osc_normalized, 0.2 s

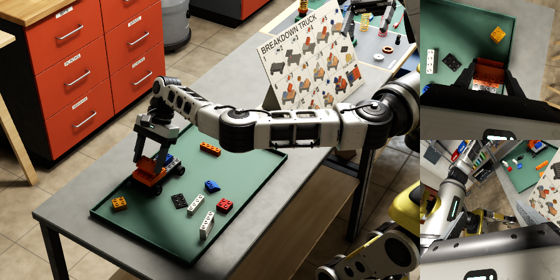R 325 -66 1171, -39 79 -48, 89 20 -40, 110. L 474 560 923, -13 44 -89, 96 27 0, 63. Base. Camera -611 1185 1989, 62 -48 -62, -61 -79 -1

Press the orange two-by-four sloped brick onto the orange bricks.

[0.000, 0.000, 0.000, 0.000, 0.000, 0.000, -1.00, -0.001, 0.003, -0.003, 0.000, 0.000, 0.000, 0.10, 0.000, 0.000, 0.000]
